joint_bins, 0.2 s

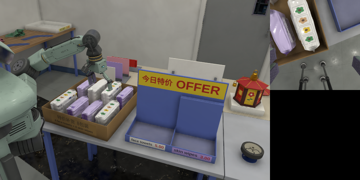R joints -61 109 56 107 -117 -107 -53, 635 1 1052, 12 -7 -99, -7 -100 6, 120. Torso joints 576. Base. Camera -51 -705 1570, 71 52 -48, 60 -80 3

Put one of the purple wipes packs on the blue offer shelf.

123 130 140 125 123 121 130 255 128 128 128 128
